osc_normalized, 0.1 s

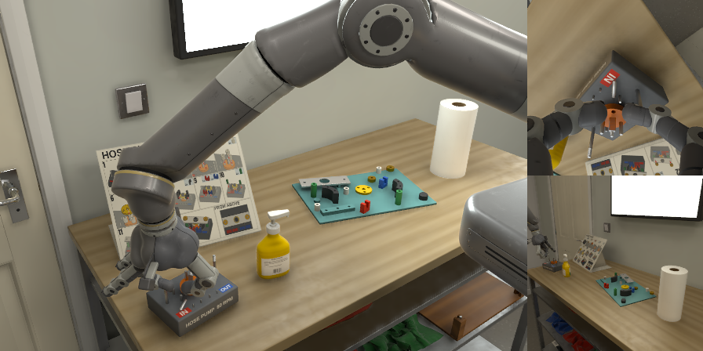R 419 548 924, 19 -15 -97, 61 79 0, 15, tips 0 -20 158, 30 124 158, 0 17 160, -30 123 159. Base. Camera -308 716 1535, 80 -38 -46, -44 -90 -1

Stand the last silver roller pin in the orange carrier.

[-0.001, 0.003, -0.008, 0.000, 0.000, 0.000, 0.81, 0.000, 0.000, 0.000, 0.000, 0.000, 0.000, 0.000, 0.000, 0.000, 0.000, 0.000, 0.000, 0.000, 0.000, 0.000]
